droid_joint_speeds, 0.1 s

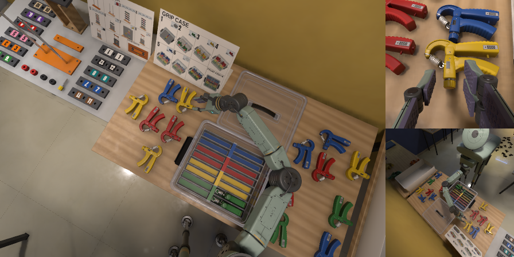R joints 15 83 -82 79 -71 60 -42, 748 415 87, -10 69 -71, 99 16 2, 36. Torso joints 606. Base. Camera 404 257 1090, 22 12 -97, 47 -88 0

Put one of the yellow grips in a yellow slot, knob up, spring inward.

[-0.12, -0.12, -0.09, -0.11, -0.08, -0.12, -0.06, 0.70, -0.002, 0.000, 0.000, 0.00]
